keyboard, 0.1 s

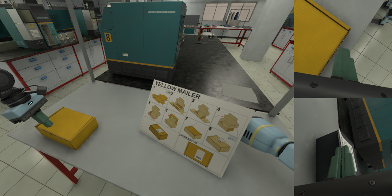R 289 458 548, -64 17 75, 4 -97 26, 0. L -401 362 307, 26 96 1, 2 0 -100, 0. Base. Camera 1394, 0 60 80, 100 0 0

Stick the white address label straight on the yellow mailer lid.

R> a1 r2 s3 x1
